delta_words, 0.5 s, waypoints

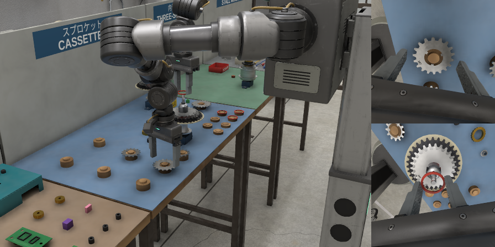R -10 449 1407, 0 100 0, -75 0 67, 40. L -68 602 1182, 0 100 0, -74 0 67, 89. Base. Camera 648, 0 38 93, 100 0 0

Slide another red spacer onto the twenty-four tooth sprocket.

R down 45 away 1 tipaway 0 close 40 L away 1 B500500500
